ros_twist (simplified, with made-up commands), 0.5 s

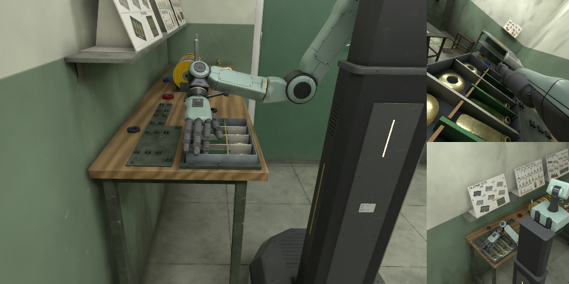R -84 501 7, -23 0 -97, -97 0 23, 14, tips 69 124 88, 30 130 147, 6 184 122, -22 173 116. Base. Camera -879 478 407, 90 -1 -43, 0 -100 2

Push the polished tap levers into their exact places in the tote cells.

twist: {linear: {x: -0.011, y: -0.002, z: 0.068}, angular: {x: 0.00, y: 0.00, z: 0.00}}
gripper: {position: 0.010}
thumb: {thumb_x: 0.000, thumb_y: 0.000, thumb_z: 0.000}
index: {index_x: 0.000, index_y: 0.000, index_z: 0.000}
middle: {middle_x: 0.000, middle_y: 0.000, middle_z: 0.000}
ring: {ring_x: 0.000, ring_y: 0.000, ring_z: 0.000}
cmd_vel: {linear: {x: 0.000, y: 0.000}, angular: {z: -0.002}}
